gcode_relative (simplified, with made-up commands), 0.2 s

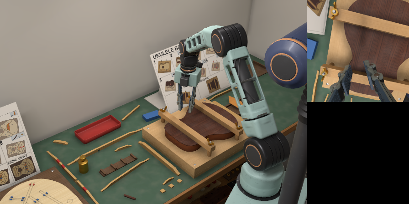R 450 -340 113, 0 0 -100, -99 -11 0, 32. Base. Camera -154 1111 1216, 38 -73 -57, -88 -47 1

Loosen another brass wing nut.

G91 G1 X46.0 Y5.9 Z-0.5 A0.3 B-0.3 C-13.5 S32.0
